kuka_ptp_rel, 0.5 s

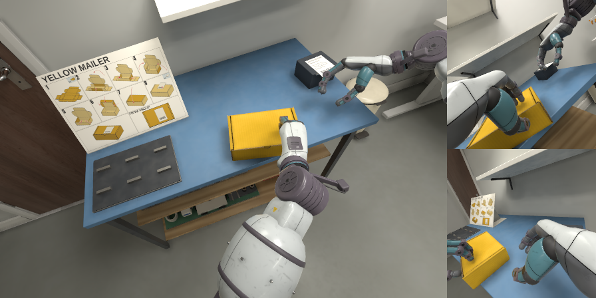R joints 49 38 -20 81 88 -59 -1, 785 -250 891, -12 68 -72, 96 26 9, 50, tips 22 24 153, 30 95 155, 6 94 155. L joints 42 26 -50 112 -11 -50 47, 697 -47 858, 50 -18 -85, -80 29 -53, 43, tips 21 -26 153, 30 -89 154, 6 -89 154. Torso joints 498. Base. Camera 377 206 1426, 55 -8 -83, -33 -94 -12

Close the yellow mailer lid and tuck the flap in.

R: PTP_REL {A1 -7.28, A2 2.46, A3 2.31, A4 9.78, A5 -17.94, A6 16.90, A7 6.37}
R: GRIP(28.4)
R: SET_thumb({thumb_x 0.0, thumb_y 7.1, thumb_z -0.4})
R: SET_index({index_x -0.1, index_y -9.3, index_z -0.4})
R: SET_middle({middle_x 0.0, middle_y -7.4, middle_z 0.0})
L: PTP_REL {A1 -0.23, A2 -4.54, A3 2.01, A4 -3.70, A5 -5.58, A6 -1.44, A7 1.75}
L: GRIP(43.1)
